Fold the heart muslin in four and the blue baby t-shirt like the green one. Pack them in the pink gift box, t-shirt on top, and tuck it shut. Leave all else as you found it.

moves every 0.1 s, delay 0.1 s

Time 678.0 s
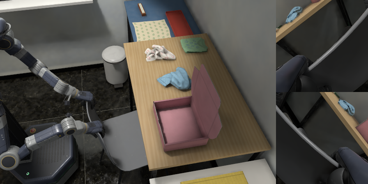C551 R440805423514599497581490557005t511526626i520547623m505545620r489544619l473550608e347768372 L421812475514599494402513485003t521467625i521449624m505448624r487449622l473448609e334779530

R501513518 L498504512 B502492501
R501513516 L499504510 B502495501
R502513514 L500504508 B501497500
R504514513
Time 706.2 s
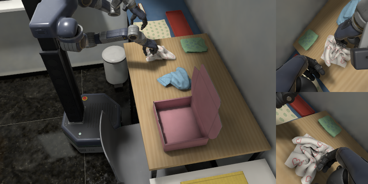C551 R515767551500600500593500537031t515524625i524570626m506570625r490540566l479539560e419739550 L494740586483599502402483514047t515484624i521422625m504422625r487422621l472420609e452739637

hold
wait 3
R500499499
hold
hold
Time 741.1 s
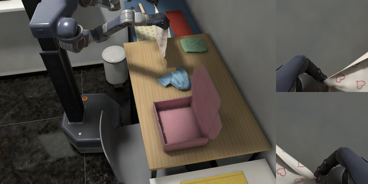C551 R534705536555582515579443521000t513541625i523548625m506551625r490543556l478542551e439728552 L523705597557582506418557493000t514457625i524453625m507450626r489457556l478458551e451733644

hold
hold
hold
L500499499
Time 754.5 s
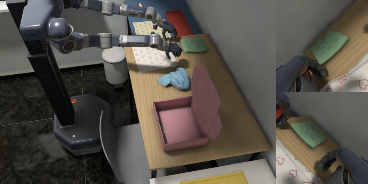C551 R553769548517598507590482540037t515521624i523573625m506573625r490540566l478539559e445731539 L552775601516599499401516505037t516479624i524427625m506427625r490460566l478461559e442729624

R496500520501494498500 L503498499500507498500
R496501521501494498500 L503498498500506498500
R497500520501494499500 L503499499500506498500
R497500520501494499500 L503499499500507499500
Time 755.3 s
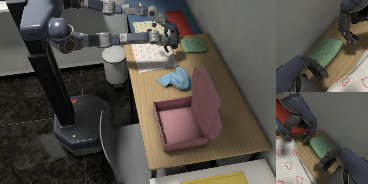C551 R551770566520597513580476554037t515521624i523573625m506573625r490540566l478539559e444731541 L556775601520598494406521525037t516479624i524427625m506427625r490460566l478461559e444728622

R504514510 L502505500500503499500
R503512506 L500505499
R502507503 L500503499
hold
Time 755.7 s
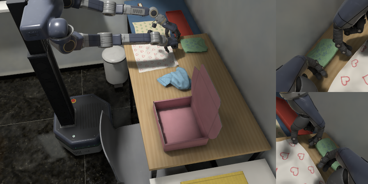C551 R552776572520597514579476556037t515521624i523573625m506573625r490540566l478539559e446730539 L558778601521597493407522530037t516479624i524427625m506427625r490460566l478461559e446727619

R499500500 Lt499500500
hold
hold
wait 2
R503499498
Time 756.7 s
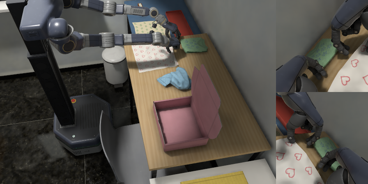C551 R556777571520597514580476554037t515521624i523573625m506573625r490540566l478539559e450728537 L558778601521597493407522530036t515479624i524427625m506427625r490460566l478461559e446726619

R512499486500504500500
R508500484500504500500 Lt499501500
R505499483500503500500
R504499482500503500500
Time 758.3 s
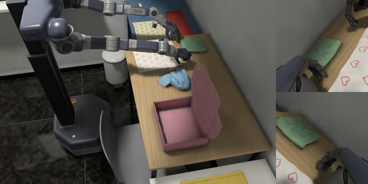C551 R570777544524597509590474534037t515521624i523573625m506573625r490540566l478539559e457728529 L558778601521597493407522530036t515479625i524427625m506427625r490460566l478461559e446726619

hold
R499499500500500500500
R499499499 Lt500501500
R499498499t500504500i500496500m500496500 L497499500t500497500i500504500m500504500
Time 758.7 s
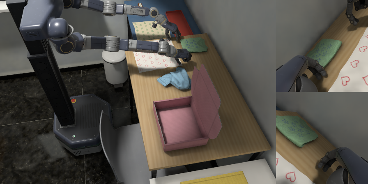C551 R570777543524597509591474533037t515521624i523573625m506573625r490540566l478539559e457728529 L558778601521597493407522530037t515479624i524427625m506427625r490460566l478461559e446726619

R497491499t500505500i500495500m500495500 L495492499t500495500i500505500m500505500
R494482499i500495500m500495500 L494482499i500505500m500505500
R489474499500499500500t500501500i500499500m500499500 L489474499500501500500t500499500i500501500m500501500
R484472497499498501500t500511498i500495499m500495499r500500499l501500499 L483471497t501490498i499505499m500505499r500500499l500500499e493499519
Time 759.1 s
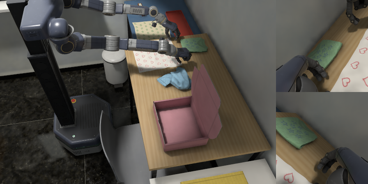C551 R569773542524597509591474533028t515525624i523568625m506568625r490540566l478539559e456728530 L557774601521597493407522530028t515475624i524432625m506432625r490460566l478461559e445727621

R476479495499495502500t500502500i500499500m500499500r500500501l501500500 L475479496501502501500t500498500i500501500m500501500r500500501l501500500e487503521
R469489494498493502500t500509498i500495499m500495499r500500499 L468489495501503502500t501491498i500505499m500505499r500500499l501500499e485509519
R466497493498492503500t500496501i500501501m500501501r500500501l500500501 L465496494501504503500t499503501i501499501m500499501r500500501l500500501e482512516
R466501493498491504500 L465499494501504504500e483511513
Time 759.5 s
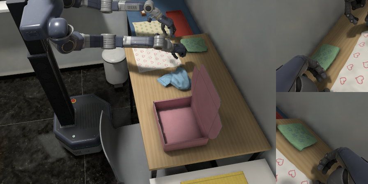C551 R560764541522597509589476540019t515531624i524565625m506565625r490540566l479539559e451730535 L547766599520598494408521533020t516470624i523435625m506435625r490460566l479461559e438729630

R466502493498491504500 L465500494501504503500i500498500e483511512
R465502493498491503500m500501500e488509504 L465500494501504503500t500502500m500499500
R465501493498491503500 L465499494502504503500
R465501493498491504500 L465499494502504504500
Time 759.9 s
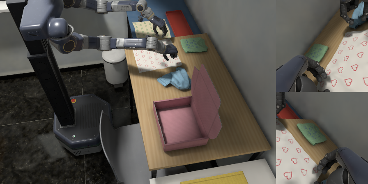C551 R545765538517598508584481552024t515527624i524566626m506566626r490540566l479539560e444735538 L532766597515599494409516538023t515472624i524434625m506434626r490460566l478461560e429735636

R466501493498492504500 L465500494501504504500
R466502492498492504500 L465500494501504503500
R466502492498491504500e490508500 L466500494501504503500
R466501493498491504500e490507501 L466500494501504503500
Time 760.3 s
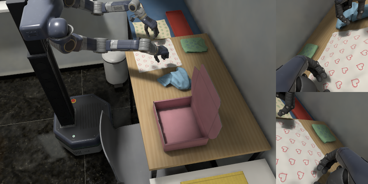C551 R530765535511599507577487562024t515527624i524566626m506566625r490540566l479539560e438740538 L517766594511599496411511544024t515473624i524434625m506434625r490460566l478461560e421740639

R466501494498491503500e490508499 L465500494502504503500
R466501493498491503500e489509498 L465500494502504503500
R465501493498491504500 L465499494501504504500
R467501493498492504500 L467499494501503504500e485504504
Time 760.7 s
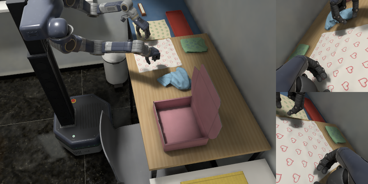C551 R515766532506600505568492573024t515527624i524566626m506566625r490540566l479539560e432744537 L502766592506600498413507549024t515473624i524434625m506434625r490460566l478461560e412744641

R475501495498494503500 L475500496501503502500
R485500496499496502500 L484500497501502501500
R493500498 L493500498
L498500499
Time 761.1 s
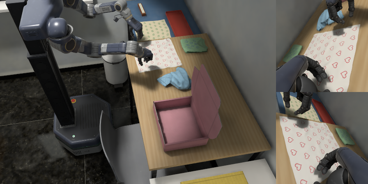C551 R504766529502600502561497579024t515527624i524566626m506566625r490540566l479539560e428747536 L491766590503600499415503552024t515473624i524434625m506434625r490460566l478461560e407746641

hold
hold
R498503499500499500500 L499503499
R497508499 L498507498
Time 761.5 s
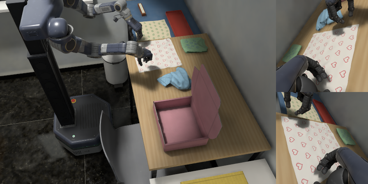C551 R504766529502600502561497579024t515527624i524566626m506566625r490540566l479539560e428747536 L491766590503600499415503553024t515473624i524434625m506434625r490460566l478461560e406746641

R497512500500498500500 L498512498500501500500
R497514500500497500500 L499514498
R497515499500497500500 L499515498
R496515499500497500500 L498515498
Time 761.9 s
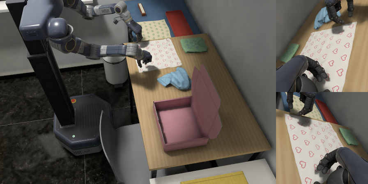C551 R503771529502600502559498581024t515527624i524566626m506566625r490540566l479539560e426749534 L490771590503600499415503553024t515473624i524434625m506434625r490460566l478461560e404748640

R496515499500497500500e495504498 L499515498500501500500
R497514500 L499514498
R497511500501498500500 L498511498
R498507499 L498506498
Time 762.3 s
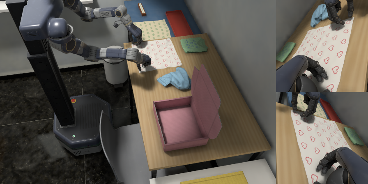C551 R502778529501600502556498583024t515527624i524566626m506566625r490540566l479539560e424751533 L490778589502600499416503554024t515473624i524434625m506434625r490460566l478461560e402751637

R499503499 L499502499
hold
Rt499500500
Lt501501501
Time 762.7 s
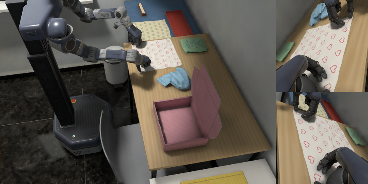C551 R501779529501600503554497584024t515527624i524566626m506566625r490540566l479539560e423752532 L490779589502600499416503554023t515472624i524434625m506434625r490460566l478461560e401752637

Rt500504500i500494500m500496500 Lt501497501i500503501m500504500
Rt500505500m500495500 Lt500496500i500504500m500505500
Ri500493499m500495500 Lt500495500i500505500m500505500
Rt500504500i500493499m500495500 Lt500494500i500506500m500505500
Rt500504500i500494500m500495500 Lm500505500
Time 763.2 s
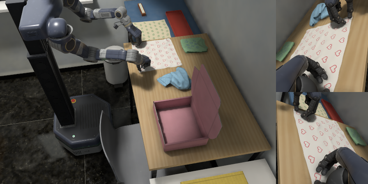C551 R501779529501600502554497584015t515531624i524560626m506562625r490540566l479539560e424752532 L490779589502600499416503554017t515470624i524438625m506438625r490460566l478461560e401752637

Rt500504500m500495500 Lt501495500i500505500m500505500
Rt500505500i500495500m500495500 Lt501494500i500506500m500505500
Rt500505500i500494500m500494500 Lt500494500i500506500m500505500
Rt500505500i500494499m500494500 Lt500494500i500506500m500506500
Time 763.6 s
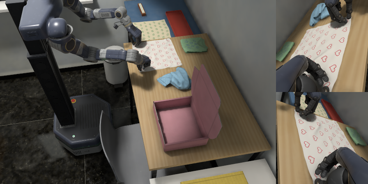C551 R501779529501600502554497584005t515535624i524554626m506556626r490540566l479539560e424752532 L490779589502600499416503554005t515464625i524444626m506444626r490460566l478461560e401752637

Rt500505500i500495499m500494500 Lt500494500i500507499m500506500
Rt500505500m500494499 Lt500493500m500506500
Rt500506500
Rt500507499 Lt501490496i498505498m499506497r500500499l501500499
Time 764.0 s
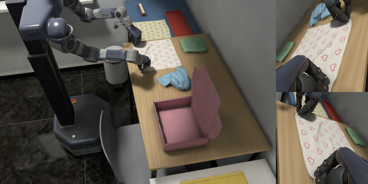C551 R501779529501600503554497584000t515539625i524549625m506549626r490540566l479539560e424752532 L490779589502600499416503554000t515459626i524451625m507450626r490460566l478461560e401752637

Rt500507499i499498499 Lt503472488i495513494m498513492r500500497l501499498
Rt502518492i497491496m499491495r500500498l500500499 Lt506458477i492520490m497520487l501500497
Rt504533483i494484492m497484490r500500497l500500497 Lt506455474i492521489m497521486r500500497l501500497
Rt506542473i492480489m496479486r500500497 Lr500500497l501500497
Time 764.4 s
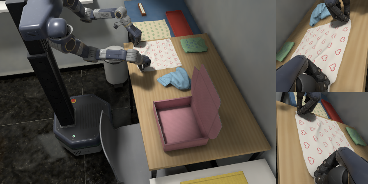C551 R501779529501600503554497584000t515542625i524548625m507548626r490540566l479539559e424752532 L490779589502600499416503554000t515455625i524452625m506453626r490460564l479461558e401752637

Rr500500497l501501497 Lr500500497
Rt505538475r500500497 Lr500500497l500500498
Rt506537476r500500497l501501498 Lr500500497l500500498
Rr500500497l500500498 Ll500500498
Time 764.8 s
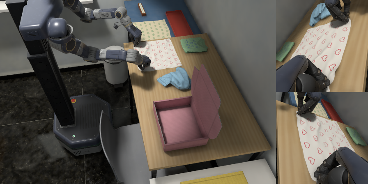C551 R502779529501600503554497584000t515546623i524547625m506546625r490540562l479540556e423752532 L490779589502600498416503554000t515453624i524453625m506454625r490460561l479461555e401752637

Rl500500498 Lr500499498l500499498
R499500499r500501497l500500498 Lr500499498
Rl500501498 Ll500499499
Rl500501498 Lr499499499l500499499
Rr500501498
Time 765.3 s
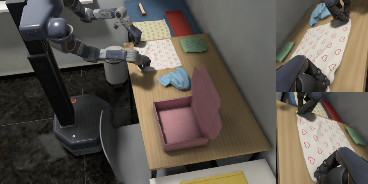C551 R502779529501600503554497584000t515546623i524547625m506546625r490541558l479541552e423752532 L490779589503600498416503554000t515453624i524453625m506454625r490459557l479459552e401752637

Lr500499499l500499499
Rr499501499 Lr500498499
Rr499502499
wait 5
R500501499
hold
hold
R501496499 L501496500
R502491499 L502491500
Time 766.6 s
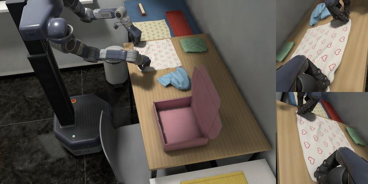C551 R502779529501600503554497584000t515546623i524547625m506546625r490543556l478541551e423752532 L490779589503600498416503554000t515453624i524453625m506454625r490457556l478458551e401752637

R503488500 L503488500
R502488500 L502488499
L501492499
R500497500 Lt500504500i500496501m500496500r500501502l501501502
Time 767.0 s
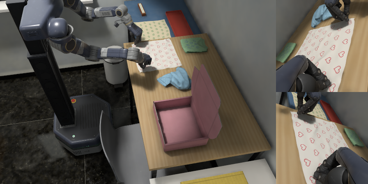C551 R503775529501600503554497584000t515546623i524547625m506546625r490543556l478541551e426750533 L491775589502600498416503554000t515453624i524453625m506454625r490457556l478458551e404750638

Lr500502505l501502504
Rt500496501i499503501m500505501r500499503l501499502 Li499498500r500502506l501502506
Rr500498506l501498504 Lt501486494i497507497m500506496r500500502l500500502
Rt499498501i500502501r500498507l501498506 Lt502478490i496511495m499510494r500499497l500499498
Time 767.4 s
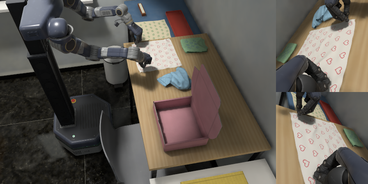C551 R503775529501600503554497584000t515545623i524548625m506546625r490543556l478541552e426750533 L492775589502600499416503554000t515456624i524449626m506450625r490459561l479460555e404750638

Rt500509496i499496498m499498498r500500501l500500501 Lt502484493i498508497m499507496r500500497l501499498
Rt500506497i500496498m499498499r500501497l500501498 Lt501493497i499504499m500503499r500499497l500499498
Rt499501499i500499499m500501500r500500497 Lt501500499i500501499m501500500r500499497l500499498
Rr500500499l501500500 Lt501500499i500501499m500499500r500499498
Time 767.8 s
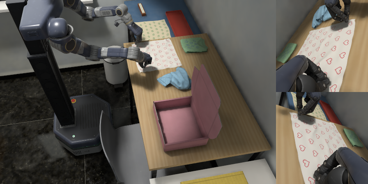C551 R503775529501600503554497584000t515544624i524549625m505549624r490542560l478540555e426750533 L492775589502600499416503554000t515454623i524449626m505451625r490459558l479459553e404750638

Rr500500502 Lr500500501l500501501
Rr500500502l500500502 Lr500501503
Ll501501502
Rl500500501
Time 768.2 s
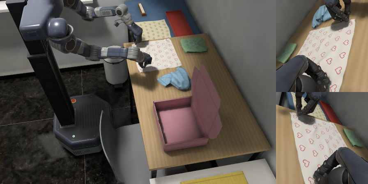C551 R503775529501600503554497584000t515542624i524549625m505550625r490542560l479540555e426750533 L492775589502600499416503554000t515456623i525449625m505450625r490458558l478459553e404750638

Ri501502500 Lr500500501
Li499501500l500500501
hold
Rt499502499
Rm499501501
Rr500499501
hold
Rt499503499r500500499
R501500500500502500500l501500499 L501500499500498500500
R504500501500505500500m501499499 L504500499500495500500
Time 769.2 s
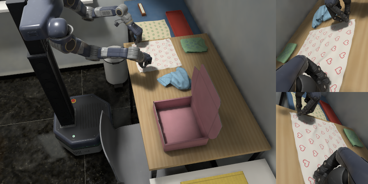C551 R503775529501600503555497584000t514542624i524549625m504550625r490541561l478540556e426750533 L492775589502600499416503554000t515456623i524449626m505450625r490459560l478460555e404750638

R507501502500509500500 L508501499500493500500e507498500
R509502503500511500500 L510502499500491500500
R510502504500512499500e495496507 L511502498500490500500
R509502503500513499500 L511502498500490500500
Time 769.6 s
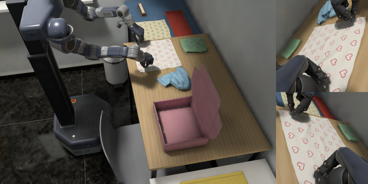C551 R507776531501600502566497575000t514542624i524549625m505550625r490541560l479540555e425750534 L496775589502600499410502544000t515456623i524449626m505450625r490459560l478460555e407749638

R508505503500511500500 L508505498500492499500m500501500
R506509502500508500500 L505509499501495499500
R503509501 L502509499501498500500
R500507499500502500500t500502498m499500500 L500506499500499500500
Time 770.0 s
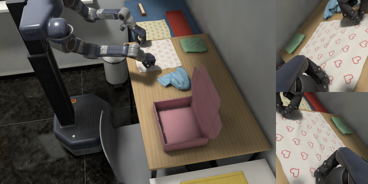C551 R510778532502600502576497565000t514542624i524549625m505550625r490541560l479540555e423749536 L499779589502600500406502534000t515456623i524449626m505450625r490459560l478460555e408750635

R499504499
Rt501514494i498492497m499491497 Lt502484495i498510497m500510497r500500501
Rt504529486i495485493m499484492 Lt504469486i495518492m499517492r499500500
Rt506539477i492481489m499479488r500501498l500501498 Lt506459477i492523488m498521487r499499498l500499498
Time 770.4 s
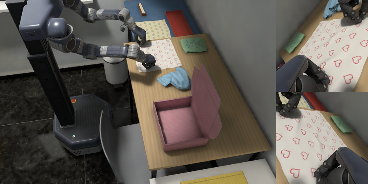C551 R511780532502600502577497564000t514544622i524546624m504547624r490541560l479540555e422749536 L499779588503600499406503534000t515454623i525450626m505452625r490459561l478460555e408751635

Ri493482490r500501497
Rt506536478i494481489l500501498 L499501500t506461476i493523488m497519487r500499497
Ri493482490r500501498l500501498 Li492522488l500499498
R495501499 L496501499r500499498
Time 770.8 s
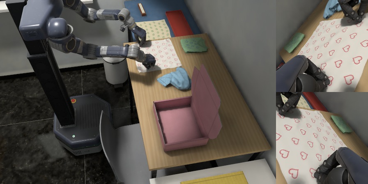C551 R511780532502600502577497564000t515547622i524546624m506546624r490542558l478541553e422749536 L499779588503600499406503534000t516451623i524451625m506453625r490458558l478459553e408751635

R491501498t506536478i492481490r499501498 L491501498
R485501497 L486501498i491521489
R481501496 L483501497r500500499
R480502496e485506498 L481501497
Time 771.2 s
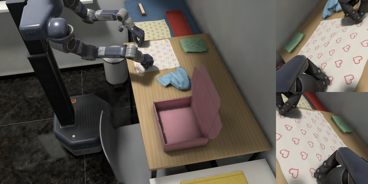C551 R507780532502600502577497564000t515548623i524546624m506546624r490543556l478542551e419751535 L496779588503600499406503534000t516451623i525452625m506453625r490457556l478458551e406752634

R481502496m497481487 L481501496i491520489
R480502497 L481501496
R480502497 L482501497e486505497
R480502496 L481501497e485505497
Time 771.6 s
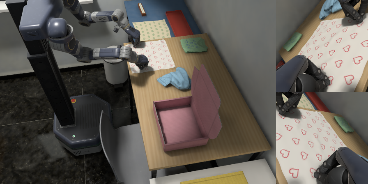C551 R499780530503600502577497564000t515548623i524546624m506546624r489543556l478542551e412754533 L488779587503600499406503534000t516451623i525453625m506453625r490457556l478458551e399756632

R480502496i492482490 L481501497e484506495
R480502496 L481501496e484507493
R481502496 L482501496e484507492
R484502497 L485501497e487505494
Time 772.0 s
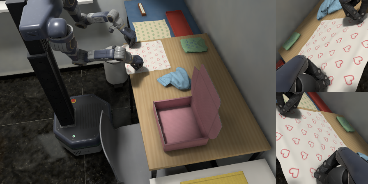C551 R491780529503600502577497564000t515548623i524546624m506547624r489543556l478542551e405757530 L480779585503600499406503534000t516450623i525453625m506453625r490457556l478458551e392758630

R489502497 L490501498
R494502498 L495501499
R497502499
hold
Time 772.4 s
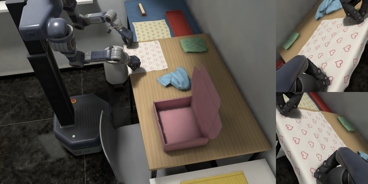C551 R488780528503600502577497564000t515548623i524546624m506546624r489543556l478542551e401758528 L477779585503600499406503534000t516450623i525453625m506453625r490457556l478458551e388760628

L498501499
hold
hold
hold
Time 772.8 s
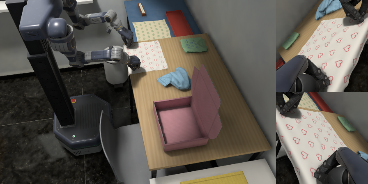C551 R487780528502600502577497564000t515548623i524546624m506547624r489543556l478542551e401758528 L477779585503600499406503534000t516450623i525453625m506453625r490457556l478458551e388760628

hold
hold
hold
hold
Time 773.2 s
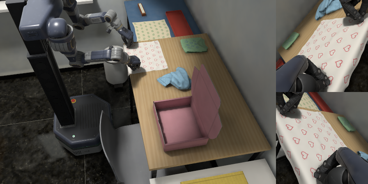C551 R487780528502600502577497564000t515548623i524546624m506547624r489543556l478542551e401758528 L477779585503600499406503534000t516450623i525453625m506453625r490457556l478458551e388760628

hold
hold
hold
hold
